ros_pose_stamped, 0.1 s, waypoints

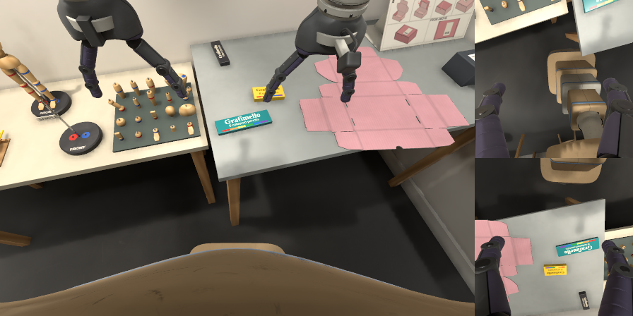R 389 -129 275, 0 0 -100, 0 100 0, 126, tips 0 -74 146, 0 74 147. L 372 174 302, 0 0 -100, 0 -100 0, 126, tips 0 75 146, 0 -74 147. Base. Head 0 60. Camera 88 3 564, 50 0 -87, 0 -100 0
right_pose: {position: {x: 0.3886, y: -0.1288, z: 0.2751}, orientation: {x: 0.000, y: -1.000, z: 0.001, w: 0.001}}
right_gripper: {position: 0.1261}
right_thumb: {thumb_x: 0.0000, thumb_y: -0.0744, thumb_z: 0.1461}
right_index: {index_x: 0.0000, index_y: 0.0736, index_z: 0.1467}
left_pose: {position: {x: 0.3715, y: 0.1739, z: 0.3025}, orientation: {x: 1.000, y: 0.000, z: -0.001, w: 0.001}}
left_gripper: {position: 0.1261}
left_thumb: {thumb_x: 0.0000, thumb_y: 0.0745, thumb_z: 0.1460}
left_index: {index_x: 0.0000, index_y: -0.0740, index_z: 0.1466}
base: {forward: 0.0000, left: 0.0000, turn_left: 0.000}
head: {pan: 0.000, tilt: 1.046}

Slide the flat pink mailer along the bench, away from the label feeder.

right_pose: {position: {x: 0.3889, y: -0.1289, z: 0.2750}, orientation: {x: 0.000, y: -1.000, z: 0.001, w: 0.001}}
left_pose: {position: {x: 0.3718, y: 0.1737, z: 0.3025}, orientation: {x: 1.000, y: 0.000, z: 0.000, w: 0.000}}
base: {forward: 0.0111, left: -0.1266, turn_left: 0.051}
head: {pan: 0.000, tilt: 1.044}
